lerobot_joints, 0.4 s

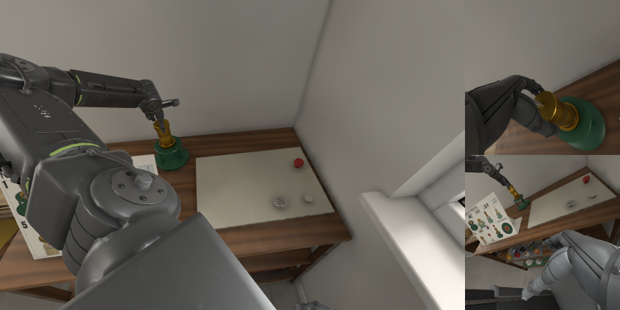R joints 8 47 -41 136 83 -67 40, 204 -28 1015, -79 44 -43, 60 70 -39, 81, tips 13 -10 103, 18 89 104, 3 89 105, -11 90 102, -24 88 86. L joints 52 110 -84 94 60 -45 81, 276 707 1019, -1 -2 -100, -28 -96 2, 67, tips 13 0 105, 20 -79 105, 5 -79 105, -8 -34 55, -18 -33 50. Torso joints 831. Base. Head 50 47. Camera 101 63 1501, 43 52 -73, 77 -64 0
{"right_j1.pos": 7.7, "right_j2.pos": 46.8, "right_j3.pos": -41.2, "right_j4.pos": 136.1, "right_j5.pos": 83.2, "right_j6.pos": -67.2, "right_j7.pos": 40.0, "right_grip.pos": 100, "right_thumb_x.pos": 12.6, "right_thumb_y.pos": -10.3, "right_thumb_z.pos": 103.3, "right_index_x.pos": 17.7, "right_index_y.pos": 89.0, "right_index_z.pos": 104.3, "right_middle_x.pos": 3.3, "right_middle_y.pos": 89.5, "right_middle_z.pos": 105.3, "right_ring_x.pos": -10.5, "right_ring_y.pos": 89.9, "right_ring_z.pos": 102.2, "right_little_x.pos": -23.6, "right_little_y.pos": 87.9, "right_little_z.pos": 85.8, "left_j1.pos": 51.5, "left_j2.pos": 110.5, "left_j3.pos": -84.4, "left_j4.pos": 93.6, "left_j5.pos": 59.9, "left_j6.pos": -44.7, "left_j7.pos": 81.1, "left_grip.pos": 83, "left_thumb_x.pos": 12.8, "left_thumb_y.pos": 0.2, "left_thumb_z.pos": 104.8, "left_index_x.pos": 19.7, "left_index_y.pos": -79.5, "left_index_z.pos": 105.3, "left_middle_x.pos": 5.3, "left_middle_y.pos": -79.0, "left_middle_z.pos": 105.4, "left_ring_x.pos": -8.3, "left_ring_y.pos": -34.2, "left_ring_z.pos": 55.2, "left_little_x.pos": -18.2, "left_little_y.pos": -32.9, "left_little_z.pos": 50.1, "t1.pos": 831.4, "forward.pos": 0.0, "left.pos": 0.0, "turn_left.pos": 0.0, "pan.pos": 50.4, "tilt.pos": 47.2}

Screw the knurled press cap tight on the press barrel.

{"right_j1.pos": 7.6, "right_j2.pos": 46.9, "right_j3.pos": -41.1, "right_j4.pos": 136.1, "right_j5.pos": 83.2, "right_j6.pos": -67.2, "right_j7.pos": 39.9, "right_grip.pos": 100, "right_thumb_x.pos": 12.5, "right_thumb_y.pos": -10.3, "right_thumb_z.pos": 103.3, "right_index_x.pos": 17.8, "right_index_y.pos": 89.0, "right_index_z.pos": 104.3, "right_middle_x.pos": 3.3, "right_middle_y.pos": 89.5, "right_middle_z.pos": 105.3, "right_ring_x.pos": -10.6, "right_ring_y.pos": 89.9, "right_ring_z.pos": 102.2, "right_little_x.pos": -23.7, "right_little_y.pos": 87.8, "right_little_z.pos": 85.8, "left_j1.pos": 52.1, "left_j2.pos": 104.6, "left_j3.pos": -79.9, "left_j4.pos": 91.1, "left_j5.pos": 58.7, "left_j6.pos": -66.4, "left_j7.pos": 103.0, "left_grip.pos": 83, "left_thumb_x.pos": 12.6, "left_thumb_y.pos": 0.6, "left_thumb_z.pos": 104.8, "left_index_x.pos": 19.7, "left_index_y.pos": -79.5, "left_index_z.pos": 105.3, "left_middle_x.pos": 5.3, "left_middle_y.pos": -79.1, "left_middle_z.pos": 105.4, "left_ring_x.pos": -8.3, "left_ring_y.pos": -34.1, "left_ring_z.pos": 54.5, "left_little_x.pos": -17.8, "left_little_y.pos": -32.9, "left_little_z.pos": 49.5, "t1.pos": 831.4, "forward.pos": 0.0, "left.pos": 0.0, "turn_left.pos": 0.0, "pan.pos": 50.3, "tilt.pos": 47.1}
